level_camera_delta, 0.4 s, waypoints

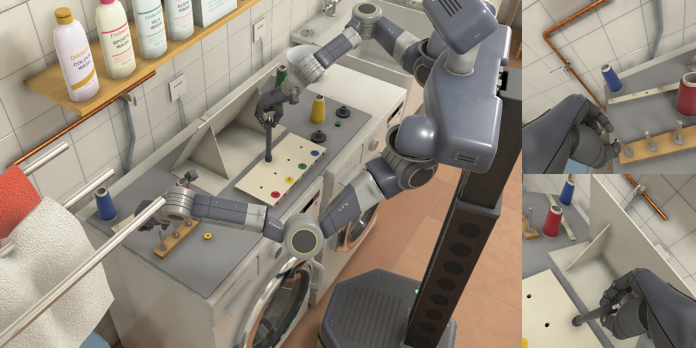R 29 1045 1300, 1 100 -1, -98 1 22, 8, tips 13 36 124, 24 57 125, 6 62 125, -10 42 56, -22 42 51. L -279 1096 930, 4 98 21, 91 5 -42, 8, tips 15 -30 124, 15 -63 126, 6 -44 74, -10 -41 66, -21 -39 60. Base. Camera 1229, 0 70 72, 100 0 0

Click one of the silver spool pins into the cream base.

R499500503501521500492t506525489i497488495m499484492r500500500l501499500 L500501500500500500499t500500500i500500500m500500500r500500500l500500500 B500500500
